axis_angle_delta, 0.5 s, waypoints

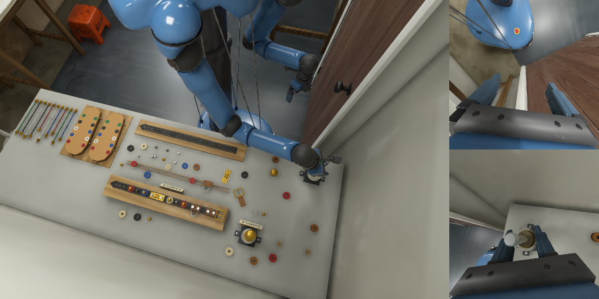R 588 45 943, 32 48 -82, 83 -56 0, 42. L 236 238 876, 0 0 -100, 0 100 0, 94. Base. Camera 607 -420 1953, -30 18 -94, 59 80 -4

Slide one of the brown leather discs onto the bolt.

right position: -1.9 -3.3 1.3; rotation: -0.49 -0.87 0.03 0.1; gripper: 4.5
left position: 0.0 0.0 0.0
base: 0.0 0.0 0.0
